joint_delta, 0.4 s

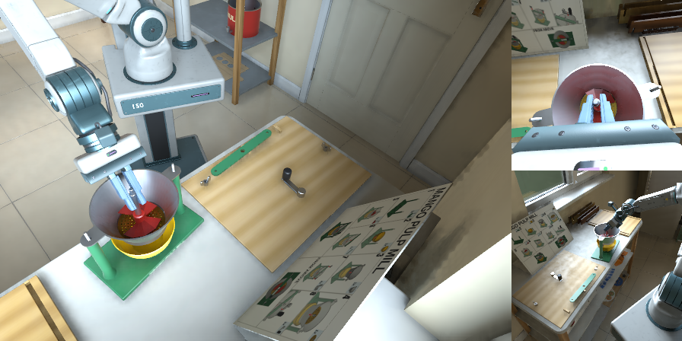R joints 72 48 70 110 127 -26 0, 621 -129 174, 56 21 -80, 36 -93 0, 11. Torso joints 480. Base. Camera 1032 -101 724, -57 32 -76, 39 92 9

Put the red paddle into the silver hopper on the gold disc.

R497501491504494509504489 B500500500
